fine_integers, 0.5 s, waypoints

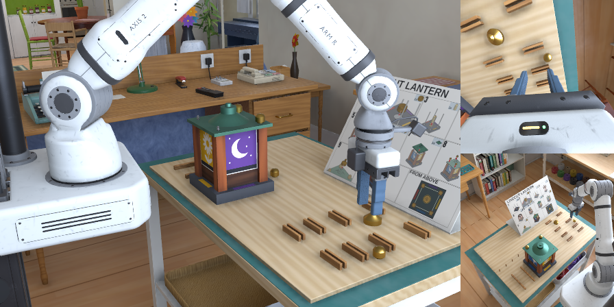R 552 -291 932, 0 0 -100, -10 -100 0, 41. Base. Camera -30 -1060 1368, 34 88 -33, 93 -37 -3
55248,-29143,93238,-31339,1541,46,4100,0,0,0

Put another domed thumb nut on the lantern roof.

55769,-32312,87941,-31398,-344,-61,4100,1,1,0
